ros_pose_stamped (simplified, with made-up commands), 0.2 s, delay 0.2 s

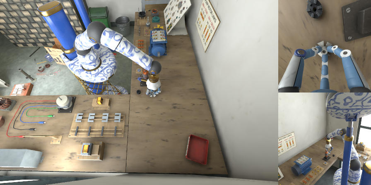R 582 122 22, 0 -1 -100, 11 99 -1, 17, tips 0 -18 146, 14 8 148, -14 9 147. Base. Camera 860 -262 812, -38 35 -86, 74 67 -5
pose: {position: {x: 0.5816, y: 0.1223, z: 0.0217}, orientation: {x: -0.054, y: -0.999, z: 0.003, w: 0.001}}
gripper: {position: 0.0174}
thumb: {thumb_x: 0.0000, thumb_y: -0.0177, thumb_z: 0.1464}
index: {index_x: 0.0138, index_y: 0.0078, index_z: 0.1479}
middle: {middle_x: -0.0139, middle_y: 0.0091, middle_z: 0.1473}
base: {forward: 0.0000, left: 0.0000, turn_left: 0.000}

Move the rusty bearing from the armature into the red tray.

pose: {position: {x: 0.5818, y: 0.1225, z: 0.0417}, orientation: {x: -0.052, y: -0.999, z: 0.001, w: 0.000}}
gripper: {position: 0.0373}
thumb: {thumb_x: 0.0000, thumb_y: -0.0263, thumb_z: 0.1463}
index: {index_x: 0.0236, index_y: 0.0132, index_z: 0.1468}
middle: {middle_x: -0.0219, middle_y: 0.0128, middle_z: 0.1462}
base: {forward: 0.0000, left: -0.0001, turn_left: 0.000}
